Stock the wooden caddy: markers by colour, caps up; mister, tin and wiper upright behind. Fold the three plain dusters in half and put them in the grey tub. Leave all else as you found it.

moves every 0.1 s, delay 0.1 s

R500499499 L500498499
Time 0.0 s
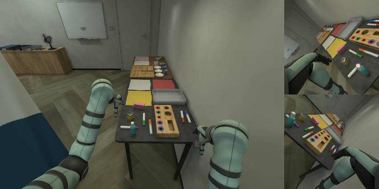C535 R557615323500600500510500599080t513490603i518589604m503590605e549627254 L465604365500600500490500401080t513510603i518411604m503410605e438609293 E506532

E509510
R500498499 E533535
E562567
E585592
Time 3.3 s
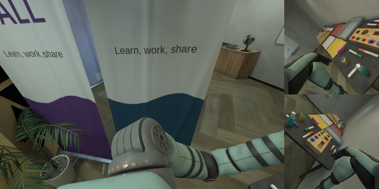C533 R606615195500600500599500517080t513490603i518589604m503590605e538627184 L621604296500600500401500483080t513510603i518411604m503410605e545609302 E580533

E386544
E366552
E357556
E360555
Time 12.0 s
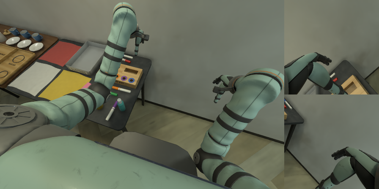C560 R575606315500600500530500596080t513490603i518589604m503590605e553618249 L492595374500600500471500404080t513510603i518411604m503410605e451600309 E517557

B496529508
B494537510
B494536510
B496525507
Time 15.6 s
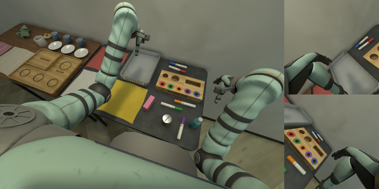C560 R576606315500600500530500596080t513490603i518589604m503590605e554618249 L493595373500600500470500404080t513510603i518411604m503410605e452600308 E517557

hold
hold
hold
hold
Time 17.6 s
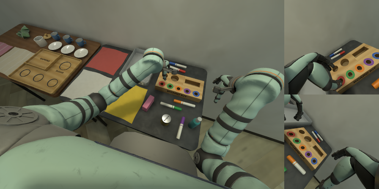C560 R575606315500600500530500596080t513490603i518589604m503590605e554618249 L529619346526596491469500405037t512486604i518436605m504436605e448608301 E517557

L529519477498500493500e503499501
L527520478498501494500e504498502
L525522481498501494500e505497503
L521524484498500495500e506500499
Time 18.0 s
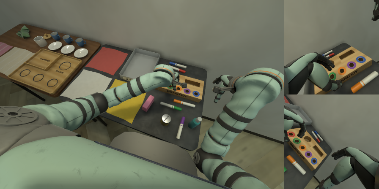C560 R575606315500600500530500596080t513490603i518589604m503590605e553618249 L542628336535593488468500405038t512486604i518436605m504436605e449607301 E517557

L516524488499500497500
L511523492
L508522494
L505519496500500499500
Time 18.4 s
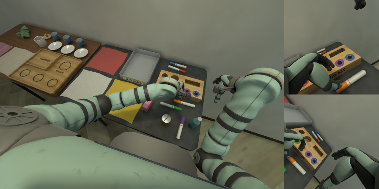C560 R575606315500600500530500596080t513490603i518589604m503590605e553618249 L550638331539591486468500405038t512486604i518435605m504436605e453608299 E517557

L504516497
L502512498
L501508498
L501504498
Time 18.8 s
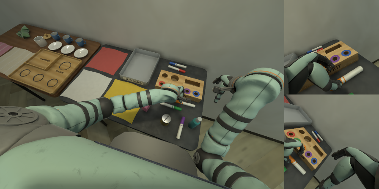C560 R575606315500600500530500596080t513490603i518589604m503590605e553618249 L552647329540591486468500405038t512486604i518435605m504436605e454610297 E517557

hold
hold
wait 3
L499497499
hold
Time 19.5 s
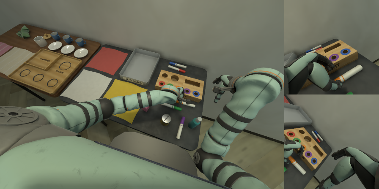C560 R575606315500600500530500596080t513490603i518589604m503590605e553618249 L553648329540591486468500405038t512486604i518435605m504436605e455610296 E517557

hold
hold
L499504500
L499510500
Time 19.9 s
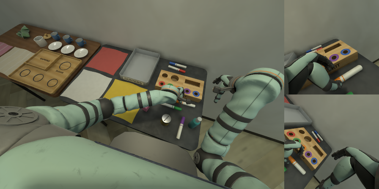C560 R575606315500600500530500596080t513490603i518589604m503590605e553618249 L553648329540591486468500405038t512486604i518435605m504436605e455610296 E517557

L499514500
L499515500e500499501
L499514500
L499513501m500497501
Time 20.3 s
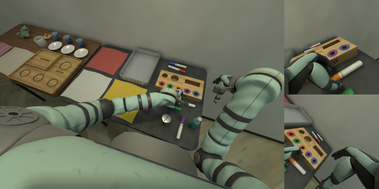C560 R575606315500600500530500596080t513490603i518589604m503590605e554618250 L553655329540591487468500405036t512486604i518435605m504439604e455610296 E517557

L500512502m499494501
L500510503
L500510504m498494500
hold
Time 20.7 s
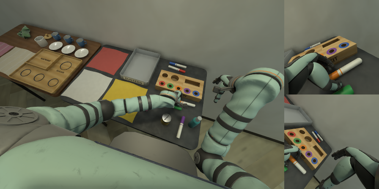C560 R575605316500600500530500596080t513490603i518589604m503590605e555618251 L553657330541591490468503405037t512486604i518435605m505437605e456611297 E517557

Lm498495500
hold
L501508505496501501500t500498500i500502500m498500500
L501507504497501501500t500495500i500505500m498503500
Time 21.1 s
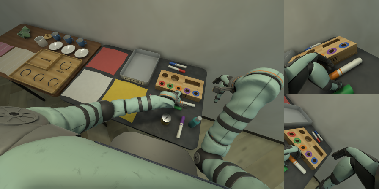C560 R575605316500600500530500596080t513490603i518589604m503590605e554618251 L553657330541591491468505405038t512486604i518436605m505436605e456611296 E517557

L500507504499501501500m498504500
L500506503501501500500t500500501i500500501m499500500
L501501502503501499500t501492499i500505499m500501500
L500497500505500499500t502483496i500511497m500503499
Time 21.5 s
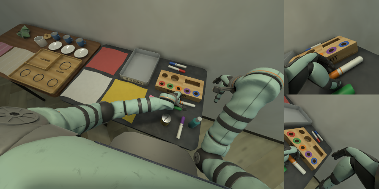C560 R575606315500600500530500596080t513490603i518589604m503590605e554618250 L552659329541591494468509406029t512483604i518439606m503443605e455612293 E517557

L499495499505500500500t500499500i500501500m500497501
L499495498505501500500m500495501
L499497498505501499500m500496501
L499498498504500499500
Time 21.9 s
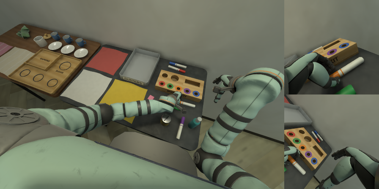C560 R575606315500600500530500596080t513490603i518589604m503590605e553618249 L552658329542591502468517407025t513479604i518442605m504441605e454613292 E517557

L499498499503500500500
L499498499502500500500
hold
hold
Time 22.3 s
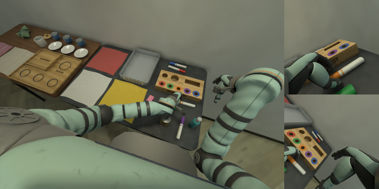C560 R575606315500600500530500596080t513490603i518589604m503590605e553618249 L552657329542591505468520408028t512481604i518441606m504440605e453614291 E517557

hold
L500500499499500500500
L500502499498500501500
L500502499
L500502500499499501500
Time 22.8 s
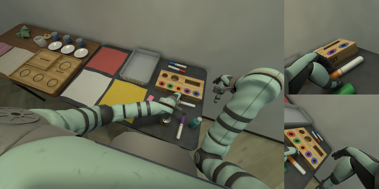C560 R575606315500600500530500596080t513490603i518589604m503590605e553618249 L552658329541591504468518407028t512481604i518441606m504440605e454613291 E517557

hold
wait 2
Lt500495500i500506500m500505500
hold
Lt500495500i500506500m500505500
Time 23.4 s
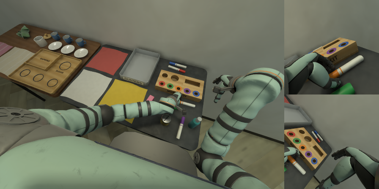C560 R575606315500600500530500596080t513490603i518589604m503590605e553618249 L552659329541591503468518407026t512480604i518441606m504441605e454613290 E517557

Lt500495500i500506500m500505500
Li500506500m500505500
Lt500496500i500507500m500505500
Lt500498500i500503499m500501500
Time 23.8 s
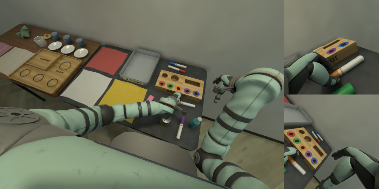C560 R575606315500600500530500596080t513490603i518589604m503590605e553618249 L552659329541591503468518407015t513475604i518448606m504447605e454613290 E517557

Lt501492497i500506497m500502498
Lt502485495i499510496m500504498
Lt502484494i499511495m500505497
Lt501488496i499509497m500505498
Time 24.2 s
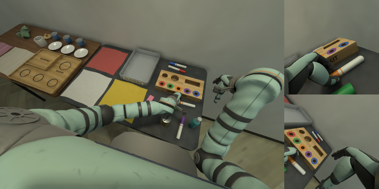C560 R575606315500600500530500596080t513490603i518589604m503590605e553618249 L552659329541591503468518407011t513473604i518450605m504448605e455613290 E517557

Lt500494499i500506499m500503499
Lt500495499i500505499
hold
hold
L499494498
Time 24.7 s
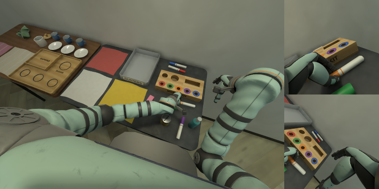C560 R575606315500600500530500596080t513490603i518589604m503590605e554618249 L552659329541591503468518407011t513473604i518450606m503448605e455613290 E517557

L499489498
L499483498e497497505
L499476498
L499470498500501500500t500493498m500504499
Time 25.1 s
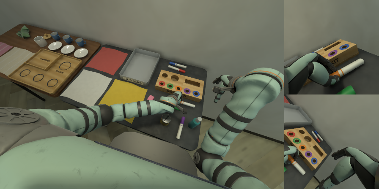C560 R575606315500600500530500596080t513490603i518589604m503590605e553618249 L552656329541591503468517407011t513474604i518452605m503448605e453613291 E517557

L499466498501502500500t500492498
L499466499505504502500i500503499
L499470500509507503500t500493498i500504499m501506498e496492514
L499479501511510503500t499493497i499504498m501507497
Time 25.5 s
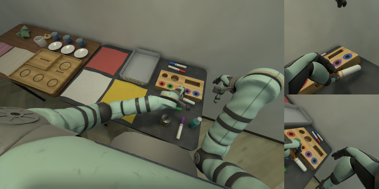C560 R575606315500600500530500596080t513490603i518589604m503590605e554618249 L552641328540592505465520409005t513470604i518456604m503448606e452612293 E517557

L500488502512510504500t501492497i499504498m500504498
L499493503512510504500t501493497i499504498m500502499
L499494503512510504500t500502502i501500502m500501502
L500494502512511504500m500501502
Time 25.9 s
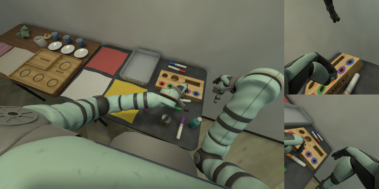C560 R575606315500600500530500596080t513490603i518589604m503590605e554618249 L551635330536592516450533420000t513465602i517458603m504454603e450608300 E517557

L500494502512511504500t500501502i501501501m500502502
L499494503511510503500t500498501m500504500
L499494503511510503500t501497501m500503500
L500495501507506502500t501497500m500501500
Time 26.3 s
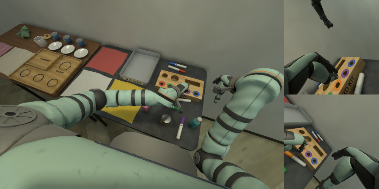C560 R575606315500600500530500596080t513490603i518589604m503590605e554618249 L551633332534590527437543436000t512467604i518457605m504456605e447604305 E517557

Lt501493497i499506498m500502499
Lt502488495i499509497m500505498
L499500499499498500500t501492497i499505498m500502499
L498502499499496500500t501504499i500495500m500492500
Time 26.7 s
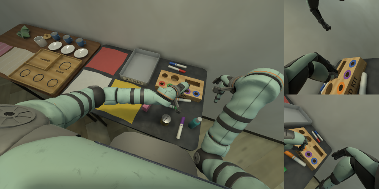C560 R575606315500600500530500596080t513490603i518589604m503590605e554618249 L552632332534589531432546442000t512465604i518458605m504458605e446603307 E517557

L497503500498495500500t501514501i500489500m500486501
L496504500497493500500t501515501i500485501m500482502
L496505500496491501500t500512501i500485500m500488501
L496506500496490501500i500490499m500494499
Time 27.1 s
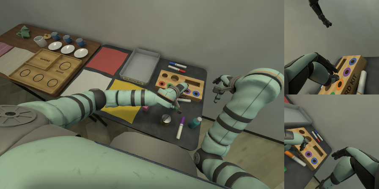C560 R575606315500600500530500596080t513490603i518589604m503590605e554618249 L551634332532590530436544437007t513471604i518454606m504450605e447605304 E517557

L495508500495488501500
L495509500495487500500
L495509500495486500500
L494509500494486501500e511508485
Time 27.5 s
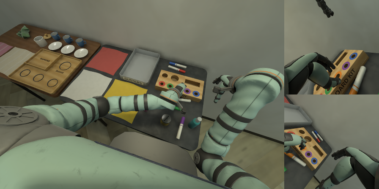C560 R575606315500600500530500596080t513490603i518589604m503590605e554618249 L548638333525593528449537422026t513480605i518442605m504441605e451610297 E517557

L494510500494486501500e511506487
L494509500495487501500
L495508500495488501500
L495507500495488501500
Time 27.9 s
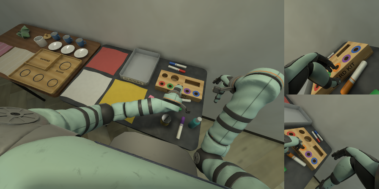C560 R575606315500600500530500596080t513490603i518589604m503590605e554618249 L546643333519595524467529410026t513480605i518441605m504441605e455613291 E517557

L495508500496489500500
L496510501497491500500
L497514502497493501500
L498517502498496501500
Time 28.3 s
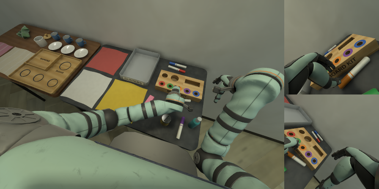C560 R575606315500600500530500596080t513490603i518589604m503590605e553618249 L544648334515597520482522404026t513480605i518441605m504441605e460615286 E517557

L499517501500498500500
L499515501
L499513501e500497505
L499510501
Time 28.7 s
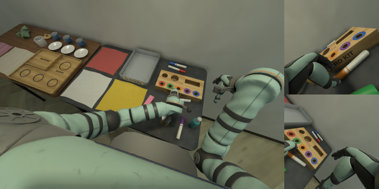C560 R575606315500600500530500596080t513490603i518589604m503590605e553618249 L543656335513597519486521403026t513480605i518441605m504441605e461615285 E517557

L499507501
L500505501m500499501
L500503501
Lm500498501
